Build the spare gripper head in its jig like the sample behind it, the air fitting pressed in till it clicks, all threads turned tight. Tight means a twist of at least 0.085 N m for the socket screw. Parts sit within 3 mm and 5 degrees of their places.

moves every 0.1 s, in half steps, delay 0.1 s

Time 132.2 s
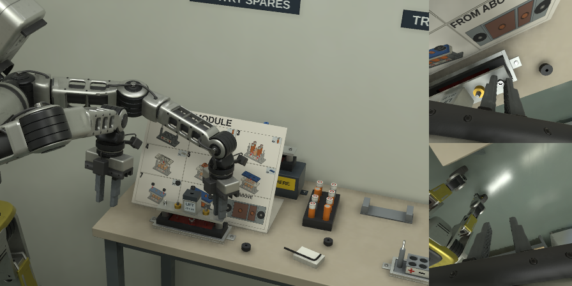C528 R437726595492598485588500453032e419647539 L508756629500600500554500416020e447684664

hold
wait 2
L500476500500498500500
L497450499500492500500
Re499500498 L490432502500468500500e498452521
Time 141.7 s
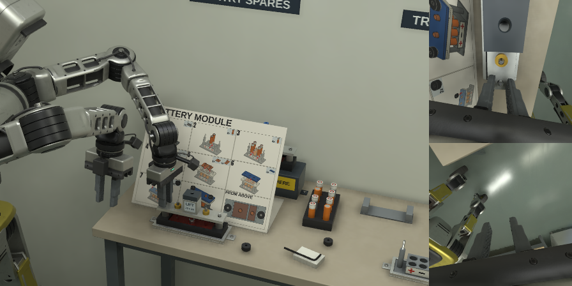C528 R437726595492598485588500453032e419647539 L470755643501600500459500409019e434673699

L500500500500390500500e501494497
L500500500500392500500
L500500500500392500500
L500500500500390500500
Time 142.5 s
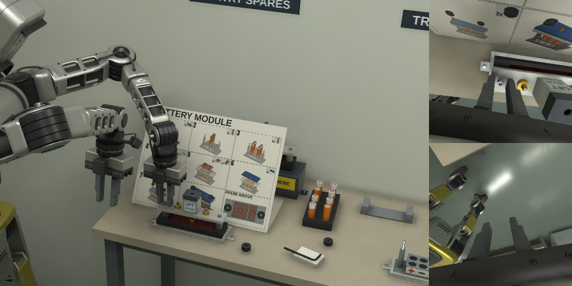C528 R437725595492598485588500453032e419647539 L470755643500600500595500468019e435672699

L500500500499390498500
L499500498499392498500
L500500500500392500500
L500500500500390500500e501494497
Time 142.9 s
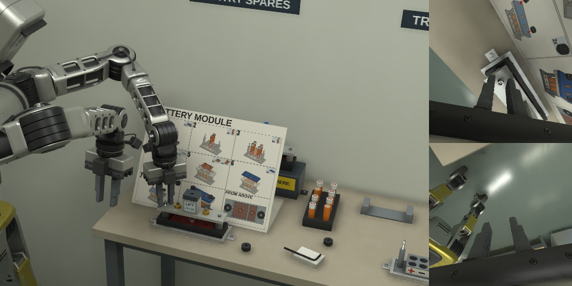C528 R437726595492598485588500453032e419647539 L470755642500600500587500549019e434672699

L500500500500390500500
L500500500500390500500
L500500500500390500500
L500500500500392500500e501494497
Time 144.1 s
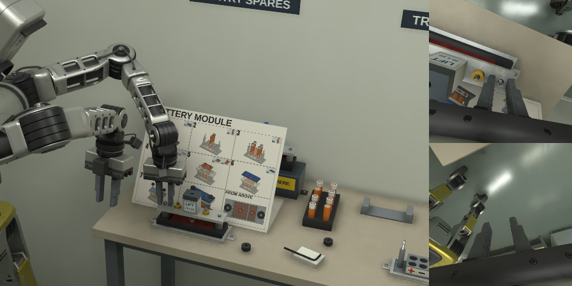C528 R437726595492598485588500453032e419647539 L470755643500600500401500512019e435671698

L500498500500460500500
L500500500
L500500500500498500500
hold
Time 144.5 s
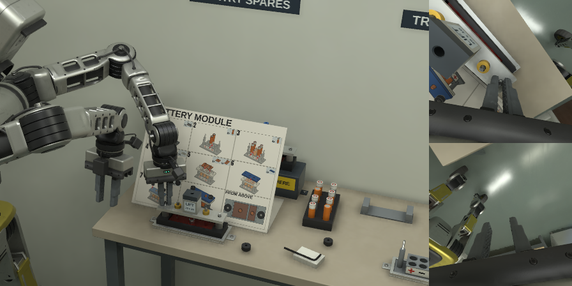C528 R437726595492598485588500453032e419647539 L470755643500600500404500474009e435670698

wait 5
L500502500
hold
hold
L500502500500546500500
L500502500500594500500
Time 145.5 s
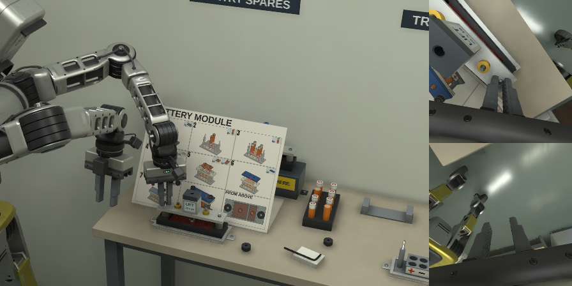C528 R437726595492598485588500453032e419647539 L470755643500600500404500473009e435670698

L500502500500610500500
L500502500500610500500e501498497
L500502500500608500500
L500502500500608500500
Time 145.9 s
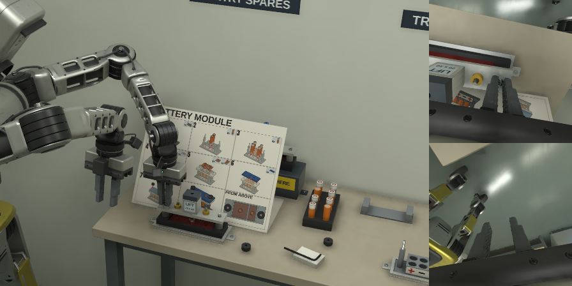C528 R437726595492598485588500453032e419647539 L470755643500600500412500548009e435670698

L500502500500610500500
L502502499500610500500
L502502499500610500500e500498500
L502502499500610500500
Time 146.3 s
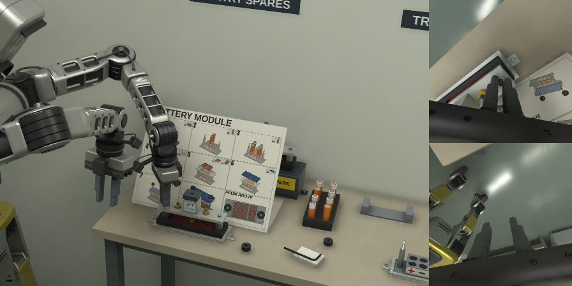C528 R437725595492598485588500453032e419647539 L470755643500600500476500597009e434672698

L502502499500610500500
L502500499500610500500
L502500499500608500500e500500500
L502500499500608500500
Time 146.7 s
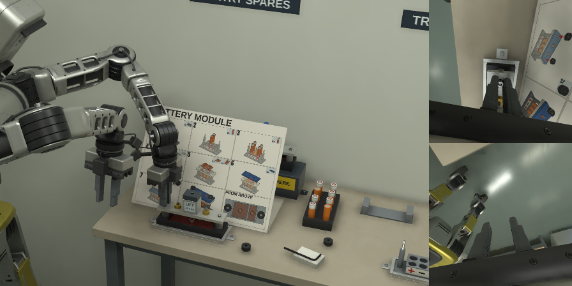C528 R437726595492598485588500453032e419647539 L470755643500600500557500582009e435672698

L501500497500610500500
L501500497498610501500e500500500
L501500497498610501500
L501500497500610500500
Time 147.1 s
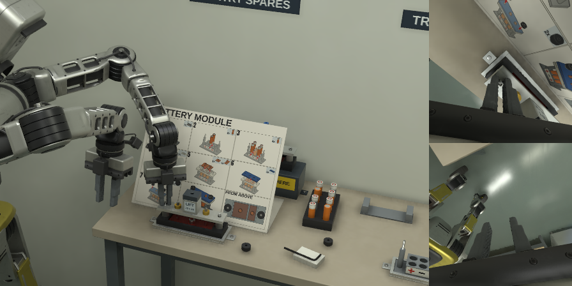C528 R437726595492598485588500453032e419647539 L470755643500600500599500514009e435672698

L499500498500610500500
L499500498498610501500e500498500
L499500498498610501500
L499500498500608500500
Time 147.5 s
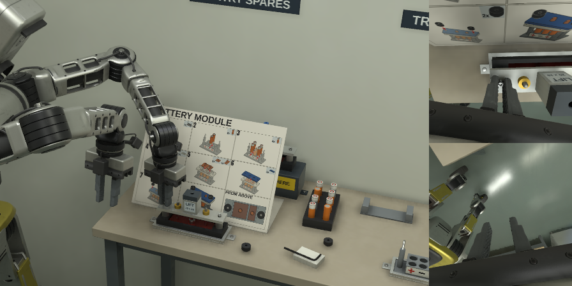C528 R437725595492598485588500453032e419647539 L470755643500600500576500435009e434672699

L499500498500608500500
L499500498500610500500e500502500
L500500500500610500500
L500500500500610500500
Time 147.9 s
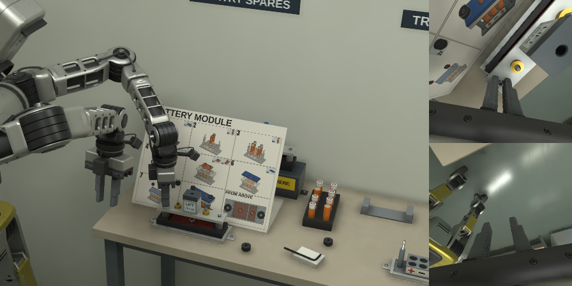C528 R437726595492598485588500453032e419647539 L470756643500600500503500400009e434673699

L500500500500610500500e500500500
L500500500500602500500
L500500500500562500500
L500500500500522500500
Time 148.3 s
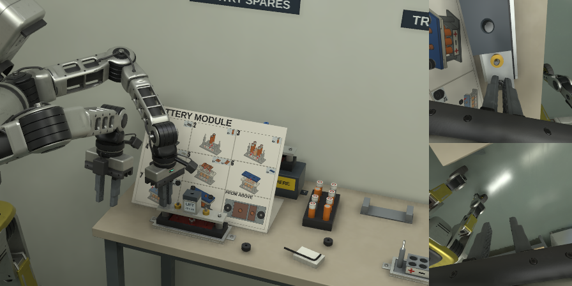C528 R437725595492598485588500453032e419647539 L470756643500600500429500429009e434673699

hold
hold
L500500500500498500510
hold
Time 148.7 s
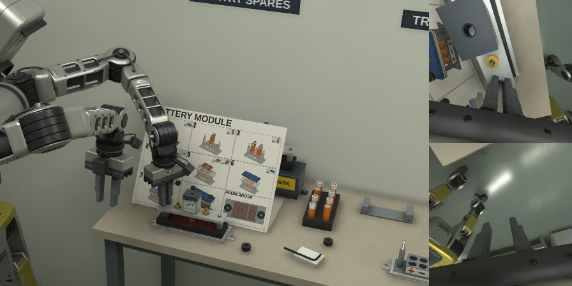C528 R437726595492598485588500453032e419647539 L470756642500600500423500437009e434673699

L500500500500492500500
L500500500500454500500
L500500500500412500500e501494497
L500500500500394500500
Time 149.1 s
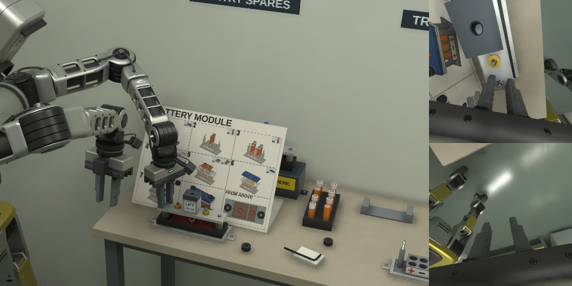C528 R437726595492598485588500453032e419647539 L470756642500600500434500425019e434674699

L500500500500392500500
L498500501500390500500
L500500500500390500500e500496500
L500500500498390501500
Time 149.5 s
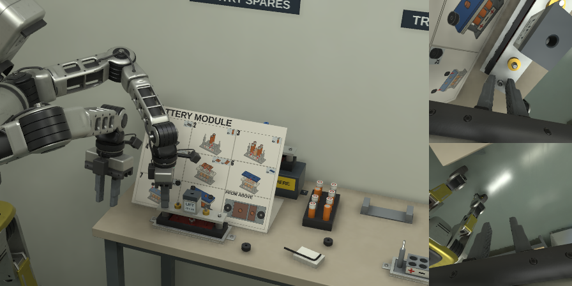C528 R437726595492598485588500453032e419647539 L470756643500600500510500400019e434673699

L500500500500390500500
L500500500500390500500e501496497
L500500500500392500500
L500500500500392500500
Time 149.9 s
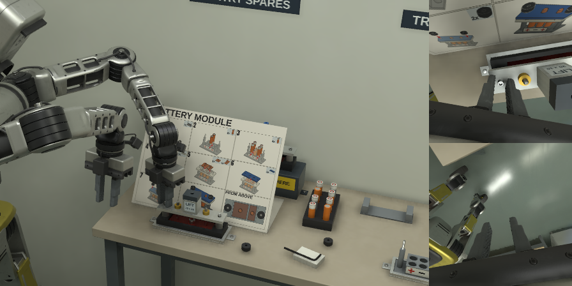C528 R437726595492598485588500453032e419647539 L470755643500600500586500449019e435672699

L500500500500390500500e500496500
L500500500500390500500
L500500500500390500500
L500500500500390500500
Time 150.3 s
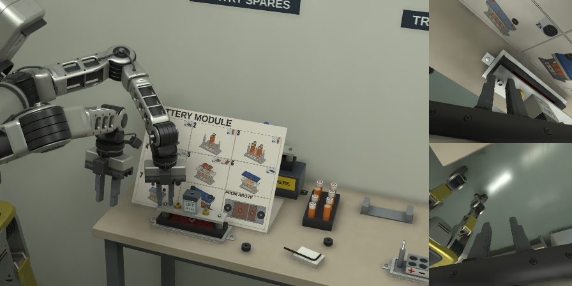C528 R437725595492598485588500453032e419647539 L470755643500600500598500520019e435672698

L500500500500392500500e501494497
L500500500500392500500
L500500500502390499500
L500500500502390499500
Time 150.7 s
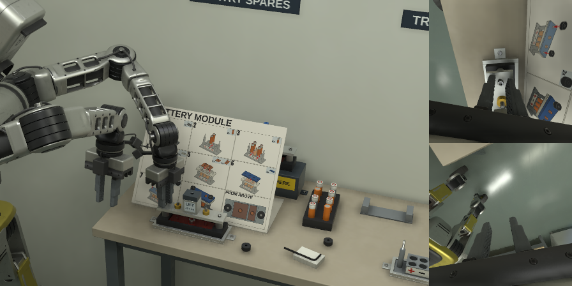C528 R437726595492598485588500453032e419647539 L470755643500600500551500586019e435672698

L500500500500390500500e501496497
L500500500500390500500
L500500500500392500500
L500500500500392500500
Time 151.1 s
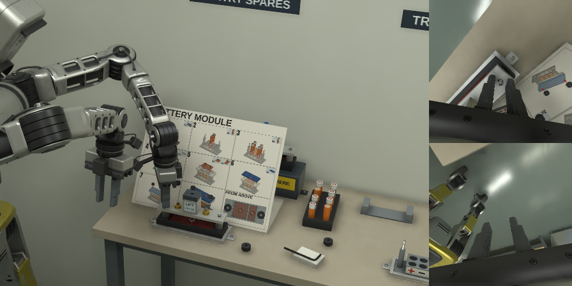C528 R437726595492598485588500453032e419647539 L470756643500600500470500595019e435671698

L500500500500390500500e501494497
L500500500500390500500
L499500498500390500500
L500500500500392500500
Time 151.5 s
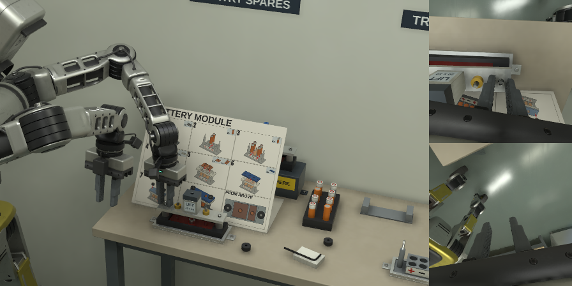C528 R437725595492598485588500453032e419647539 L470755643500600500409500542019e435671698

L500500500500400500481e502492495
L500500500500438500500
L500500500500478500500
hold
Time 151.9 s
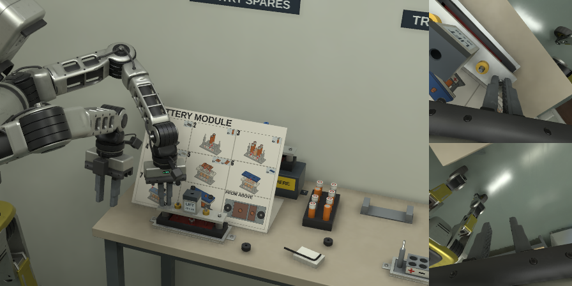C528 R437726595492598485588500453032e419647539 L470756643500600500403500476009e435670697

hold
L500498500500500500500
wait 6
L500496500500546500500
L500496500500592500500
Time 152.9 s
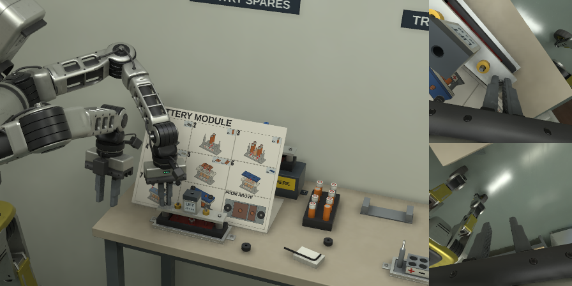C528 R437726595492598485588500453032e419647539 L470756643500600500404500474008e435670698

L500498500500608500500
L500496500500610500500
L500496500500610500500e500500500
L499498498500610500500
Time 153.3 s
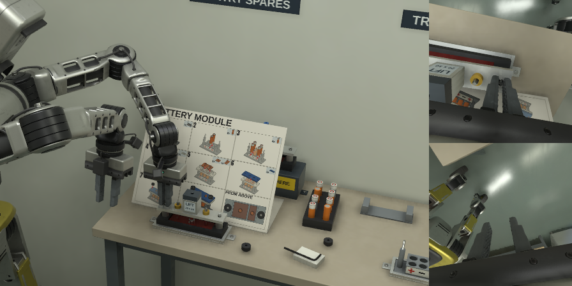C528 R437726595492598485588500453032e419647539 L470756643500600500412500548008e435671698

L499498498500610500500
L500496500500608500500e500500500
L500496500500608500500
L500496500500610500500
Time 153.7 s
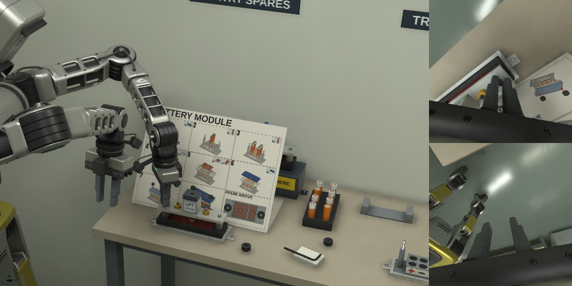C528 R437726595492598485588500453032e419647539 L470756643500600500476500597008e435672698

L500498500499610498500e497498503
L500498500499610498500
L500496500500610500500
L500496500500610500500
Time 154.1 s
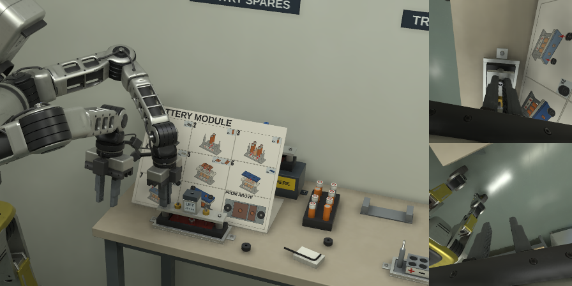C528 R437726595492598485588500453032e419647539 L470756643500600500557500583008e434672698

L500496500500608500500e501494497
L499496498500608500500
L499496498500610500500
L500498500500610500500
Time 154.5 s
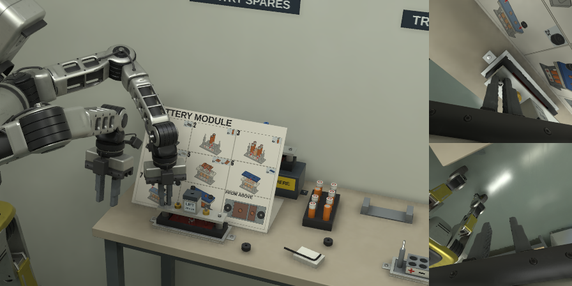C528 R437725595492598485588500453032e419647539 L470756643500600500599500514008e434672698

L500498500500610500500
L500496500500610500500e500498500
L500496500500610500500
L499496498500608500500
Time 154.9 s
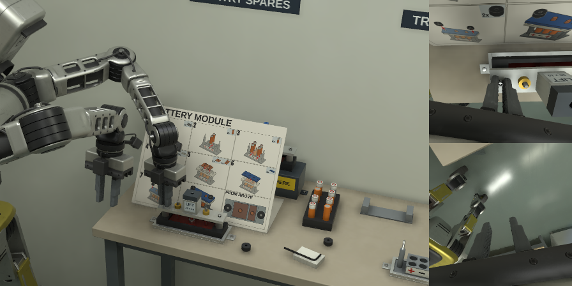C528 R437725595492598485588500453032e419647539 L470756643500600500576500435008e434673699

L500498500500608500500
L500498500500610500500e501494497
L500496500500610500500
L499496498500610500500
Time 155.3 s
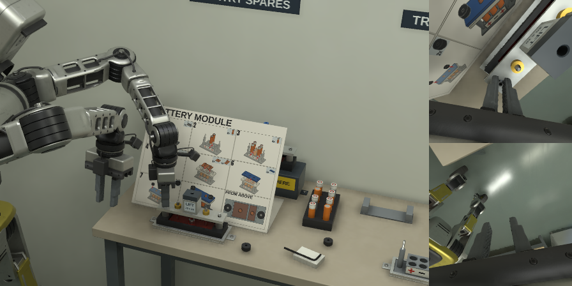C528 R437726595492598485588500453032e419647539 L470756643500600500503500400008e434673699

L500498500500610500500
L500498500500602500500
L500496500500562500500
L500496500500522500500
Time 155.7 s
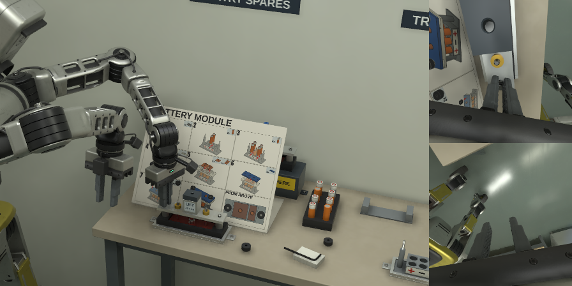C528 R437726595492598485588500453032e419647539 L470756643500600500429500429008e434674699

hold
hold
L500496500499500498511
hold
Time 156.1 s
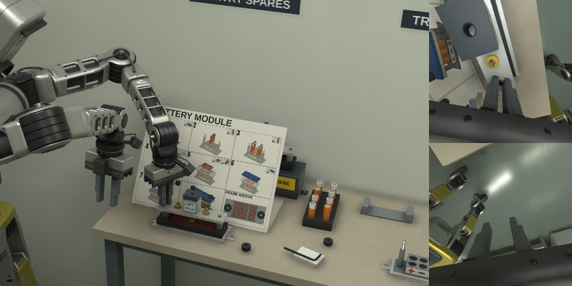C528 R437726595492598485588500453032e419647539 L470756643500600500423500436008e434674699

hold
hold
L498502501501492502500
L498502501501452502500e504496494
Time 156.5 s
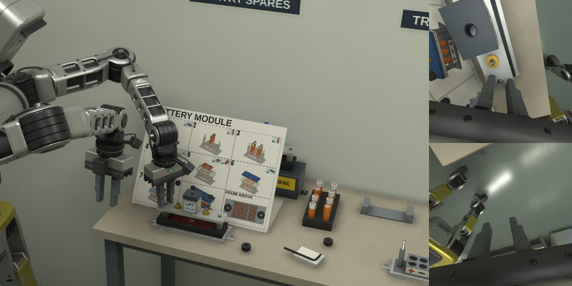C528 R437726595492598485588500453032e419647539 L470755643500600500423500436019e434674699

L500500500500412500500
L500500500500394500500
L500500500500390500500e501496497
L500500500500390500500
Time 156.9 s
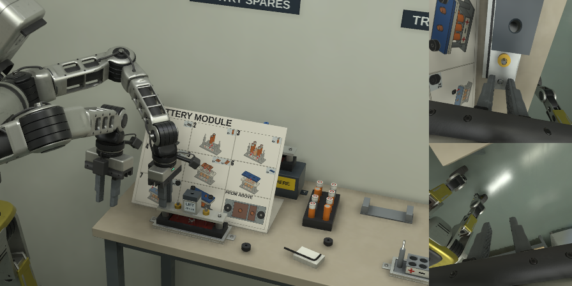C528 R437726595492598485588500453032e419647539 L470755643500600500468500405019e434673699

L499500498500392500500
L500500500500392500500
L500500500500390500500e501494497
L500500500500390500500
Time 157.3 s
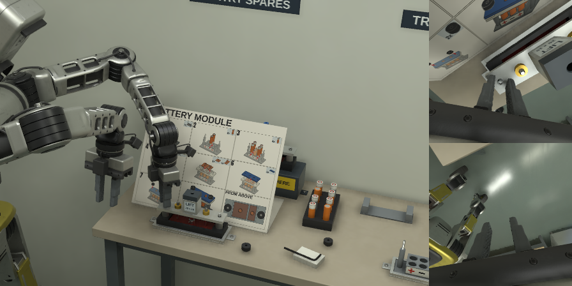C528 R437726595492598485588500453032e419647539 L470755643500600500549500413019e434673699

L500500500500390500500
L500500500500390500500
L500500500500390500500
L500500500500390500500e501494497
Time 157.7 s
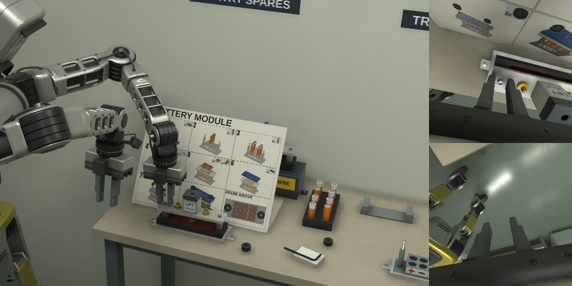C528 R437726595492598485588500453032e419647539 L470755643500600500598500478019e434673699

L500500500500392500500
L500500500500392500500
L500500500500390500500
L500500500500390500500e501494497
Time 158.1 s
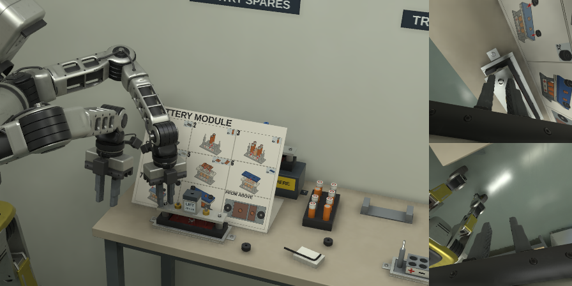C528 R437726595492598485588500453032e419647539 L470755642500600500582500558019e434672699

L500500500500390500500
L500498500502390499500
L500500500500392500500
L500500500500392500500e501494497
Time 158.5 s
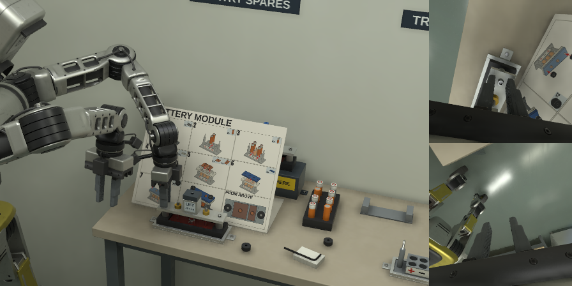C528 R437726595492598485588500453032e419647539 L470755643500600500511500599019e435671698

L500500500500390500500
L499500498500390500500
L500502500500390500500
L500500500500390500500
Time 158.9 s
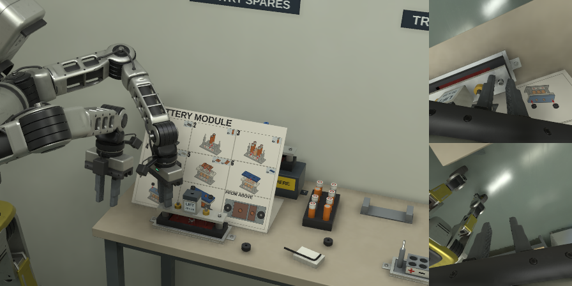C528 R437726595492598485588500453032e419647539 L470755642500600500434500575019e435671698

L500500500500392500500e502492495
L500500500500392500500
L500498500500400500481
L500498500500438500500
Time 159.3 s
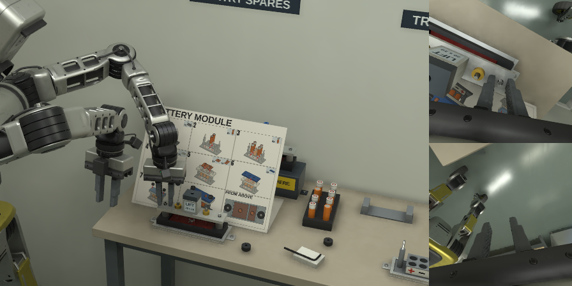C528 R437726595492598485588500453032e419647539 L470755642500600500400500502019e435670698

L500500500500476500500
hold
hold
hold
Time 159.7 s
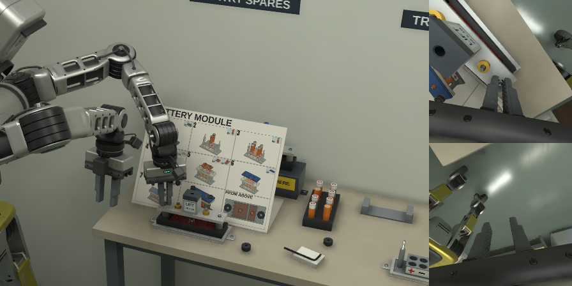C528 R437726595492598485588500453032e419647539 L470755642500600500404500473009e435670698

hold
hold
L498502501
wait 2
L498502501500546500500
L498502501501594502500
L500502500501608502500e503502497
L500502500500608500500
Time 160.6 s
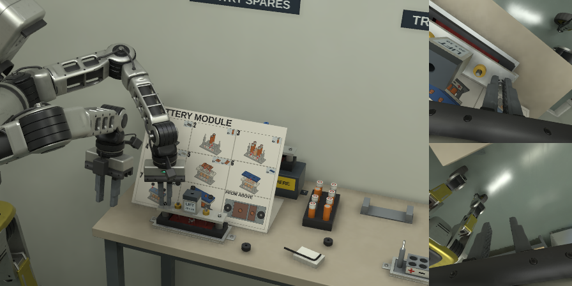C528 R437726595492598485588500453032e419647539 L470755642500600500400500508009e435671698

L500502500500610500500
L500502500500610500500e500502500
L500502500500610500500
L500502500500610500500
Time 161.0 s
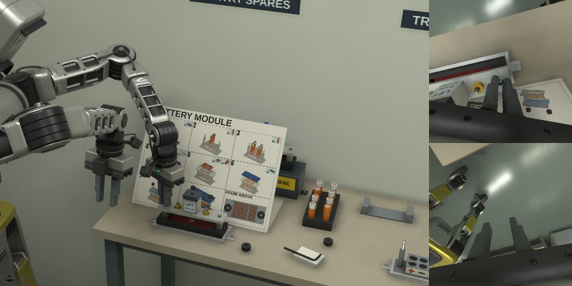C528 R437726595492598485588500453032e419647539 L470755643500600500439500579009e435671698

L500502500500610500500
L500502500500610500500e501498497
L502502499500608500500
L502502499500610500500
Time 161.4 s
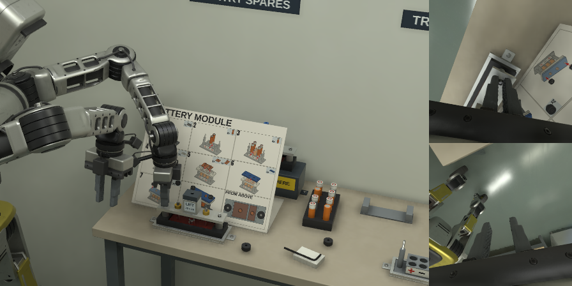C528 R437726595492598485588500453032e419647539 L470755643500600500518500598009e435671698

L502502499500610500500
L501502497500610500500e500498500
L501502497498610501500
L499502498498610501500
